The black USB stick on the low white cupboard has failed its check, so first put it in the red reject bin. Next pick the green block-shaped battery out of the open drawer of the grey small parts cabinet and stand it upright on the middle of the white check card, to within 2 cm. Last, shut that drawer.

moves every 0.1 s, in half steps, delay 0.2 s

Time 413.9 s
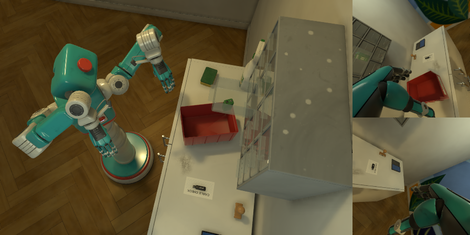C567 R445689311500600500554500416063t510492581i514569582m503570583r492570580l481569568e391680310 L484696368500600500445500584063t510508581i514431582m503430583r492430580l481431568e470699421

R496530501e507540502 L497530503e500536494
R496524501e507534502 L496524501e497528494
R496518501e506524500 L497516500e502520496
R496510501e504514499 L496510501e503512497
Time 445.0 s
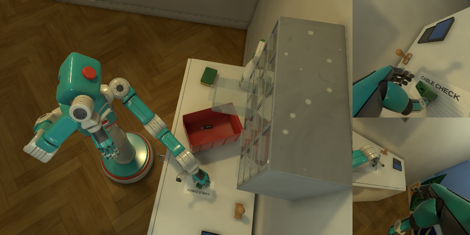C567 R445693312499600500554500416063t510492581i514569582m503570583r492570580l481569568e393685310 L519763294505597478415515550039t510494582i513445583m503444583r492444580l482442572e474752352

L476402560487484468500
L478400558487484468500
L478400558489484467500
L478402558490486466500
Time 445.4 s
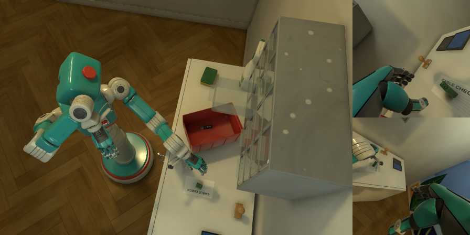C567 R445693312499600500554500416063t510492581i514569582m503570583r492570580l481569568e393685310 L516745304526592472415536539039t510494582i513445583m503444583r492444580l482442572e475756357

L478402558490486466500
L479402557490486466500
L479402557492486467500
L481402556493486466500
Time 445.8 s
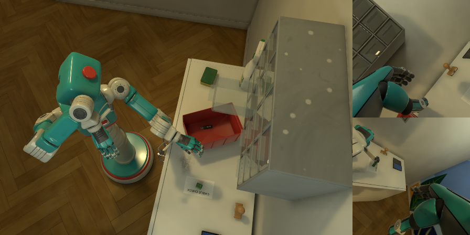C567 R445693312499600500554500416063t510492581i514569582m503570583r492570580l481569568e393685310 L512721318553579469425561526039t510494582i513445583m503444583r492444580l482442572e479751358

L481402556493486466500
L483402556493486466500
L488402555494488464500
L493400555494488464500
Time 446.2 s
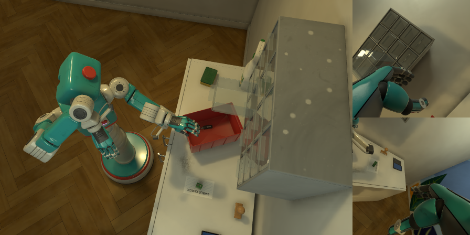C567 R445693312499600500554500416063t510492581i514569582m503570583r492570580l481569568e393685310 L510703328571564471438577516039t510494582i513445583m503444583r492444580l482442572e484742358

L500400554496488466500
L511404550497488467500
L528414539498490472500
L541432527498492477500
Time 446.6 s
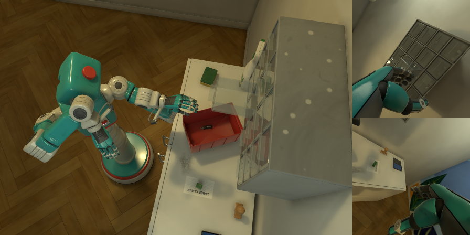C567 R445693312499600500554500416063t510492581i514569582m503570583r492570580l481569568e393685310 L510682339587543476458590509039t510494582i513445583m503444583r492444580l482442572e487730361

L548462511e509492522
L545486496
L541496492499500499500
L537498490
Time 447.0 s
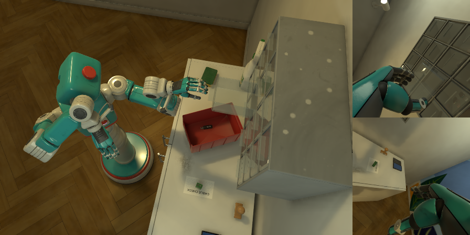C567 R445693312499600500554500416063t510492581i514569582m503570583r492570580l481569568e393686310 L521670343593531480469595506039t510494582i513445583m503444583r492444580l482442572e489726365

L543500491
L550500489
L557498488
L559498487
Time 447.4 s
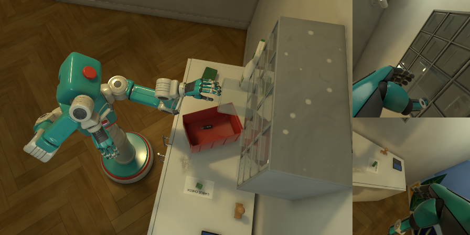C567 R445693312499600500554500416063t510492581i514569582m503570583r492570580l481569568e393686310 L529670342593531480470595506039t510494582i513445583m503444583r492444580l482442572e489727366

L559498487
L554498488
L546498491
L536498492
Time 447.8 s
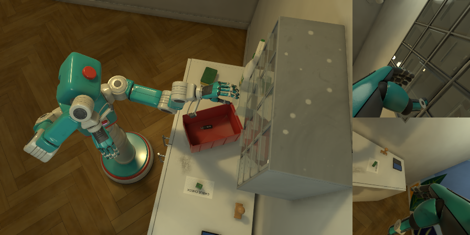C567 R445693312499600500554500416063t510492581i514569582m503570583r492570580l481569568e393686310 L543670339593531480470595506039t510494582i513445583m503444583r492444580l482442572e489723365

L527498494
L519498497
L507498499
L499498501
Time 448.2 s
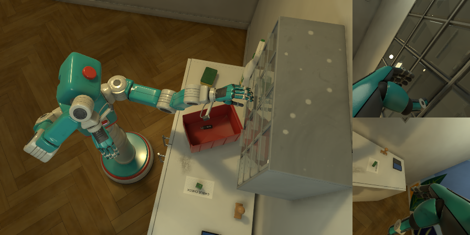C567 R445693312499600500554500416063t510492581i514569582m503570583r492570580l481569568e393686310 L551670337593531480470595506039t510494582i513445583m503444583r492444580l482442572e488720364

hold
Li501498500
Lt500501500
L483502505t500512500i501485499m499486500r500488500l500492497
L460506510t500514499i501481497m499482499l500491496
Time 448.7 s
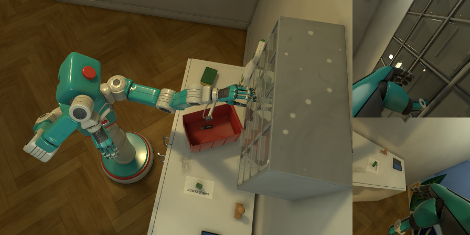C567 R445693312499600500554500416063t510492581i514569582m503570583r492570580l481569568e393686310 L552670337593531480470595506039t510494582i514445583m503444583r492444580l482442572e488719364

L439506513i500487498m500487499l500492497
L426506517i499497500m500497500r500495500
L428506517r500497500
L441508513l500499499
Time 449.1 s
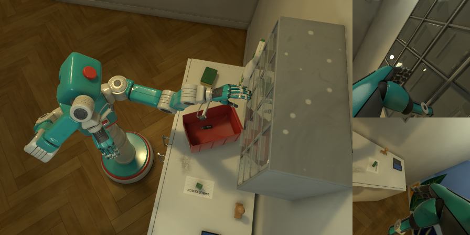C567 R445693312499600500554500416063t510492581i514569582m503570583r492570580l481569568e393686310 L541671339593531480470595506063t510507581i514428581m502429582r491432580l481433568e489726365

L464504508
L484502504i500501500
hold
L496498501
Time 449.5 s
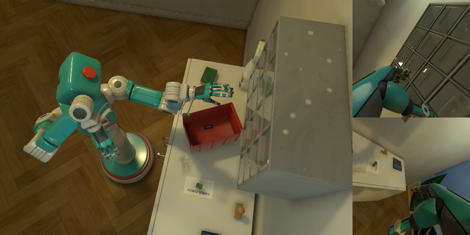C567 R445693312499600500554500416063t510492581i514569582m503570583r492570580l481569568e393686310 L534672341593531480470595506063t510508581i514430582m502430583r491430580l482433569e489729366

hold
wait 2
L497496500
hold
hold
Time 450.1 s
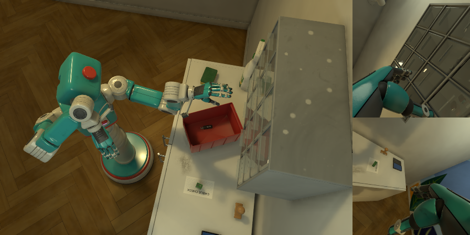C567 R445693312499600500554500416063t510492581i514569582m503570583r492570580l481569568e393686310 L534672341593531480470595506063t510508581i513433583m502430583r491430580l482433568e489729366

L499498501
hold
L496498501
hold
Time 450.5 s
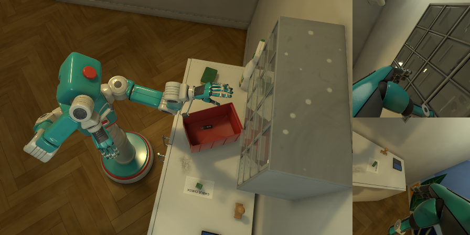C567 R445693312499600500554500416063t510492581i514569582m503570583r492570580l481569568e393686310 L534672340593531480470595506063t510508581i514432583m502430583r491430580l482432568e489728366

hold
hold
hold
hold
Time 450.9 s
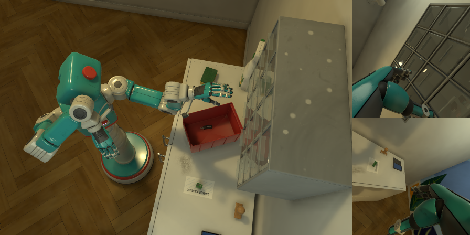C567 R445693312499600500554500416063t510492581i514569582m503570583r492570580l481569568e393686310 L534672340593531480470595506063t510508581i514432583m502430583r491430580l482432568e489728366

hold
hold
hold
hold
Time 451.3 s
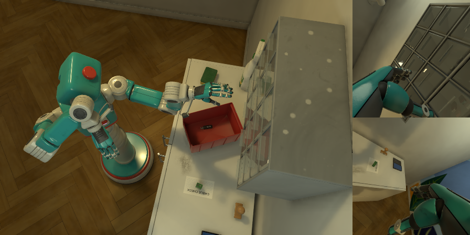C567 R445693312499600500554500416063t510492581i514569582m503570583r492570580l481569568e393686310 L534672340593531480470595506063t510508581i514432582m502430583r491430580l482432568e489728366

done
